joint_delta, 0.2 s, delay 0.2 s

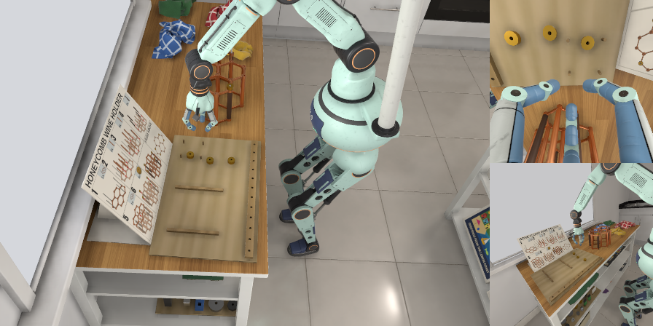R joints -7 33 99 -2 40 52, 491 63 113, -1 -1 -100, 73 -68 0, 38, tips 0 -27 146, 23 14 147, -23 14 147. Torso joints 268. Base. Camera 570 1184 1189, -14 -65 -75, -99 15 6

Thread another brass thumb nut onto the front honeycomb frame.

R463593400499501124499t500500500i500500500m499501500
